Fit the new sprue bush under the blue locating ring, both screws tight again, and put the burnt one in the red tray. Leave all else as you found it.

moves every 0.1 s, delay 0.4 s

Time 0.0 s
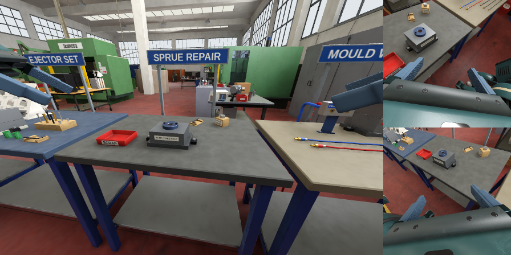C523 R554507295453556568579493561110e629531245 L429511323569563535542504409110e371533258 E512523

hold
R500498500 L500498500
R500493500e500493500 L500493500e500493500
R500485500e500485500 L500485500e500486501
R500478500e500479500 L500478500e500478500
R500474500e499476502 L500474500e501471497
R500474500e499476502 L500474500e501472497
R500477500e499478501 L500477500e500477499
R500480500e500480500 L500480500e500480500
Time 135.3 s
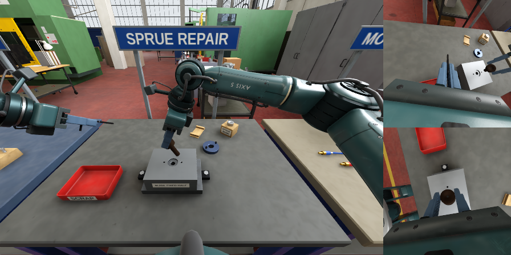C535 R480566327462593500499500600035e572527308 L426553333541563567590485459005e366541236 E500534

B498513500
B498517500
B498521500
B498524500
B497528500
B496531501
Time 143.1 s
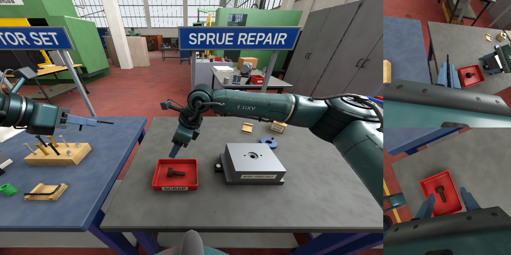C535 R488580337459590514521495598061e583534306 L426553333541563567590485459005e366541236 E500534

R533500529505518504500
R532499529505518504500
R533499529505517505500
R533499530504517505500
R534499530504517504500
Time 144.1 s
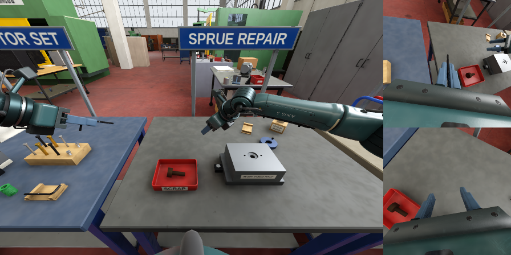C535 R522579368465578551575491565061e603538296 L426553333541563567590485459005e366541236 E500534

R534499528505517504500
R532500527504517504500
R530498525504516504500
R527499522504514503500
R523499519503512503500e498500501
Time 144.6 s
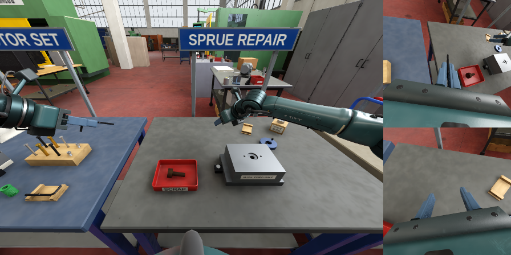C535 R540579383478571567592494538061e606541294 L426553333540563567590485460005e366541236 E500534

R519499516503510502500e498498501
R515499512502508502500
R512500509502506501500
R507500505
hold
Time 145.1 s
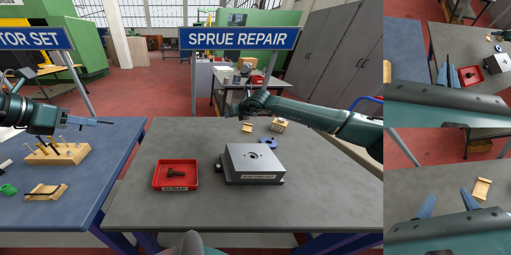C535 R554579395491566574599499513061e605541295 L426553333540563567590485459005e366541236 E500534

hold
hold
B500499500
B500496500
B501492500
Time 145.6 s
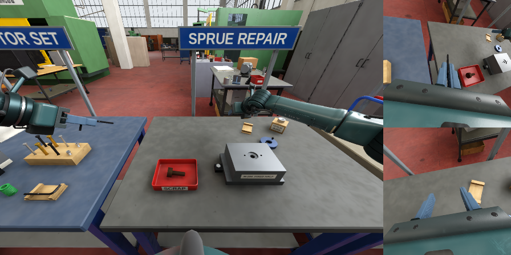C535 R558578398495564576600500506061e604541295 L426553333541563567590485459005e366541236 E500534

B502487500
B502482500
B502478500
B502475499
B503472499
B503469499
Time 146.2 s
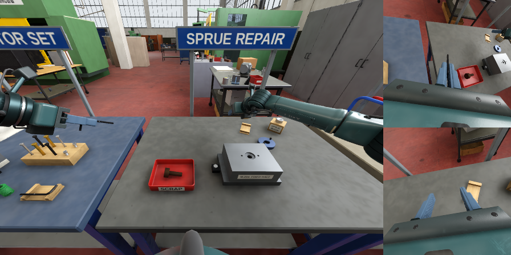C535 R558578398496564576600500506061e604541295 L426553333541563567590485459005e365541236 E500534

B503466500
B503464500
B504463500
B504462499
B504461499
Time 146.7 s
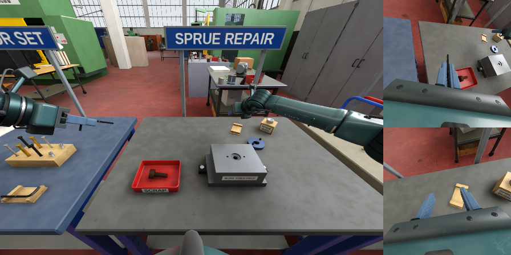C535 R558578398496564576600500506061e605541295 L426553333541563567590485459005e366541236 E500534

B504460499
B504460500
B504462500
B504464500
B503466499
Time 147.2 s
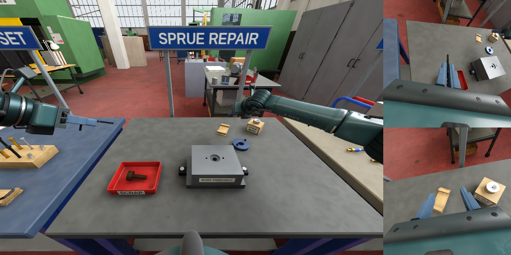C535 R558578398496564576600500506061e604541295 L426553333541563567590485459005e366541236 E500534

B503468499
B503470500
B503473500
B502477500
B502481500
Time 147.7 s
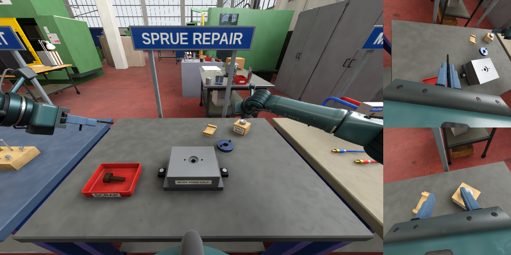C535 R558578398495564576600500506061e604541295 L426553333540563567590485459005e366541236 E500534

B502485500
B501490500
B500494499
hold
hold
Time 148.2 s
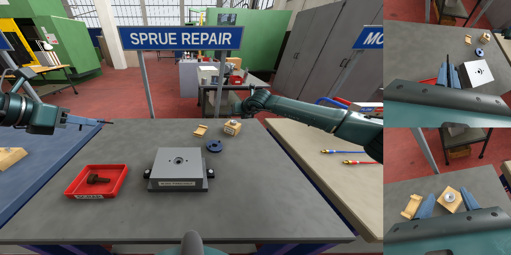C535 R558578398495564576600500506061e604541295 L426553333540563567590485460005e366541236 E500534

hold
R498506501
R497511501
R496513501
R496510501
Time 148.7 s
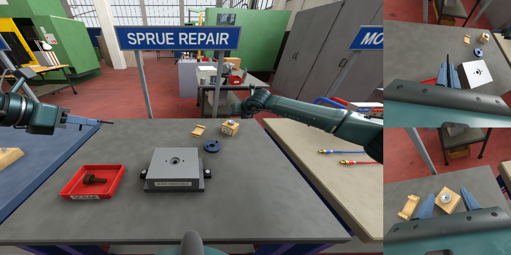C535 R558578398495564576600500506061e604541295 L426553333540563567590485459005e366541236 E500534

R498506501
hold
R500500500
hold
R499501500500500500490
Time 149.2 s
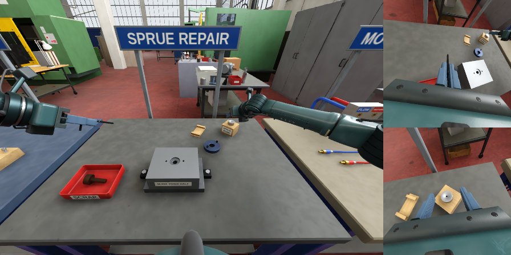C535 R557583398496564576600500506061e603544296 L426553333540563567590485459005e366541236 E500534

R497507503
R496515506
R496518507
R497517506
R498513504
R499510502
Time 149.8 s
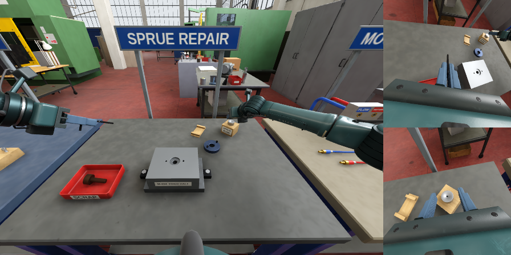C535 R556586400496564576600500506051e602545297 L426553333540563567590485460005e366541236 E500534

R500505501
hold
hold
R500500500499500500460
R500500500499500500460
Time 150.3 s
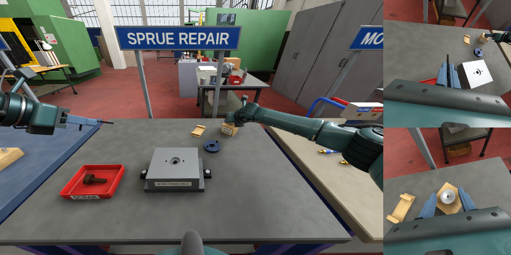C535 R555592402496564576600500506051e599548298 L426553333540563567590485459005e366541236 E500534

R499499500500500500460
R500499500500500500463
hold
hold
hold
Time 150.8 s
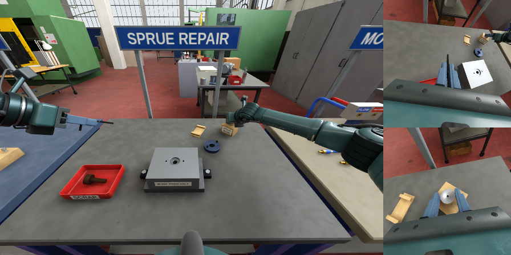C535 R555592402496565576600500506035e599548298 L426553333540563567590485459005e366541236 E500534

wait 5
R500492500
R500485500
R500474500
R500466499
R499457499e502478499 Le500500500
R497455497500499500500
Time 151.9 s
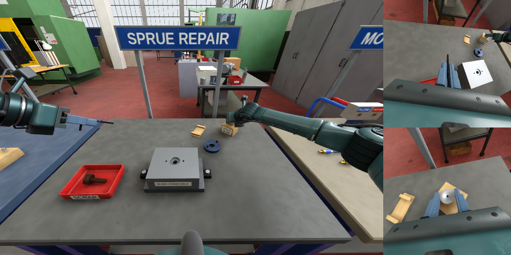C535 R555590402496565576600500506035e599547298 L426553333540563567590485459005e366541236 E500534

R488464488500496500500
R478478477500492500500
R469489469500489500500
R464495464500488500500
R462498462500487500500
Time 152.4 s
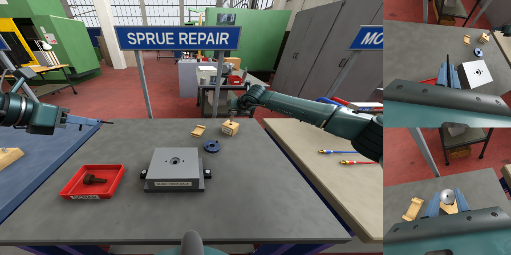C535 R554572401495565576600500507035e601538298 L426553333541563567590485459005e366541236 E500534

R462498461501487501500
R462498461500487501500e505498496
R461499460500487500500e502495498
R461498461500487500500
R462499461500487500500
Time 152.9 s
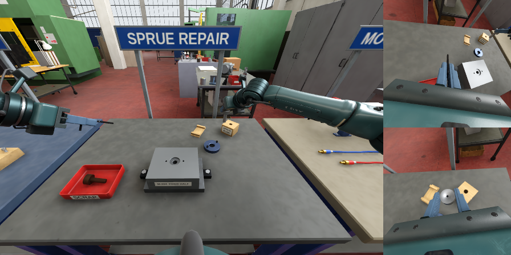C535 R537567383480565573596499527035e605537294 L426553333541563567590485459005e366541236 E500534

R462498461500486501500
R462499460500486501500
R462499460500487500500
R463499461500487500500e490495507
R463498461500487500500
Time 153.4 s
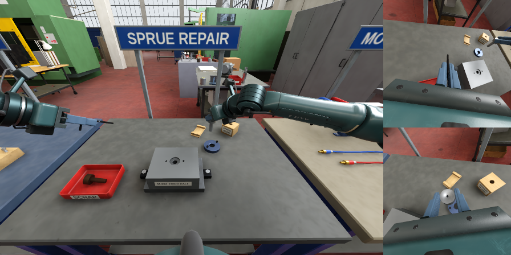C535 R517567362463565567587499549035e605536294 L426553333541563567590485459005e366541236 E500534

R465498462500488500500
R467498465500489500500
R471499469500490501500
R478502476500492501500
R484506483500494500500
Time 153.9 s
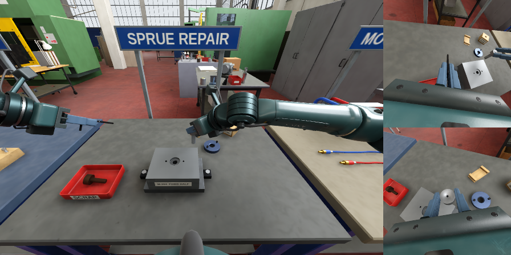C535 R498566342448565556573500568035e599535298 L426553333541563567590485459005e366541236 E500534

R491509490e495501503
R496510495500498500500
R499507499
hold
hold
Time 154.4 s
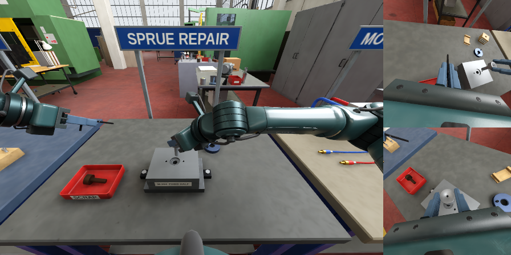C535 R485568329440565548563500578035e593536302 L426553333540563567590485460005e366541236 E500534

hold
R500500500
R499502499
R498505499
R499505499
R500505500
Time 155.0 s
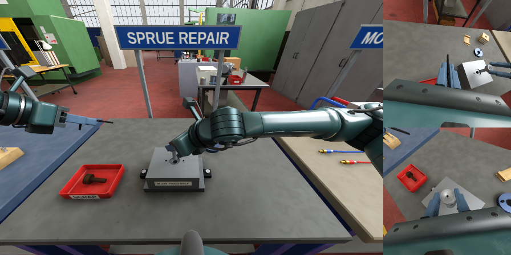C535 R485570328440564547562500579035e593536302 L426552333541563567590485459005e366541236 E500534

R500504499
R500504499
R500503500
R500503500
R501503500
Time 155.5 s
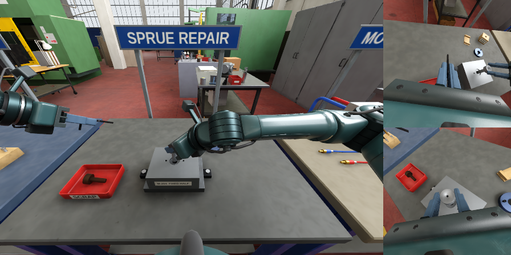C535 R484572328440564547562500579035e592538302 L426552333541563567590485459005e366541236 E500534

R500503500
R500502500
hold
hold
hold
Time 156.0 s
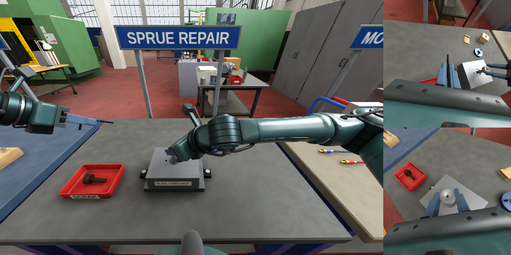C535 R484574328440564547562500579035e592539302 L426552333541563567590485459005e366541236 E500534

R500506500
R500513499
R501518499
R500517500
R500514500e499505500
R500511499e499503500
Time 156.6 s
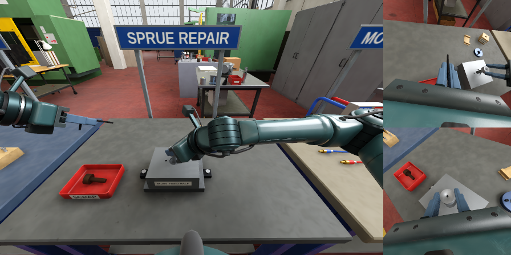C535 R484575328440564547562500579035e592540302 L426552333540563567590485459005e366541236 E500534

R501508499
R501507500
R501505500
R501504499
hold
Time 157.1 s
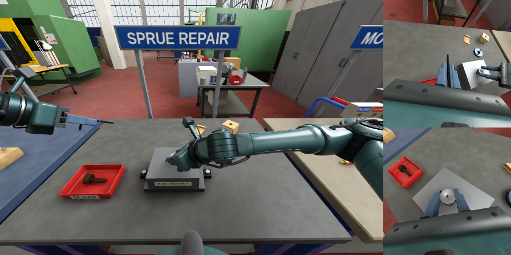C535 R484585328440564548562500579034e592546302 L426553333541563567590485459005e366541236 E500534

hold
R501500499
hold
R500501499500500499521
R500500499
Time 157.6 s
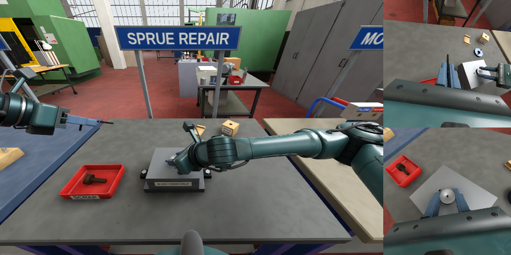C535 R484587328440564547562500579034e592547302 L426553333541563567590485460005e366541236 E500534

R501498500500500500500
R502491500
R504485500500500500540
R508480503500500500540
R514478508500500500536
R522483517500501500500
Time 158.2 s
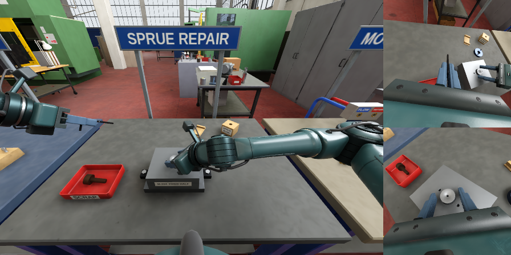C535 R485585328440564548562500579055e592546302 L426553333541563567590485459005e366541236 E500534

R529490526e524490485
R534496532500501500500e525493483
R537499535e524494482
R537504535499501500500
R537507535500502500500
